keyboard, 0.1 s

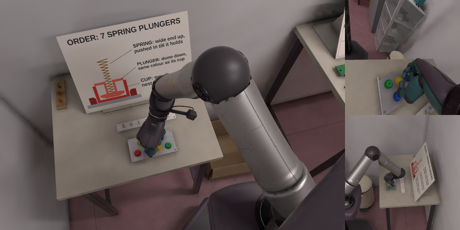R -73 879 337, 0 100 0, -46 0 -89, 1, tips 18 33 107, 19 55 108, 6 43 70, -9 40 63, -21 39 57. Base. Camera 898, -2 88 47, 100 2 0

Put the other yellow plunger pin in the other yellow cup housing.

> x1
